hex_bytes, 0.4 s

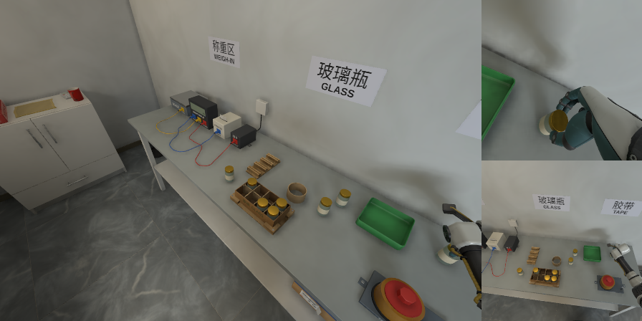R 699 632 300, 0 100 0, 88 0 48, 40, tips 15 17 125, 24 72 126, 7 71 126, -10 40 66, -21 39 59. Base. Camera 705, 0 65 76, 100 1 0

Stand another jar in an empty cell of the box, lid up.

7FD8027ED800800800C408098C87E17F17917FA7F779B7EB8017FF7CA80B80E7C9800800800
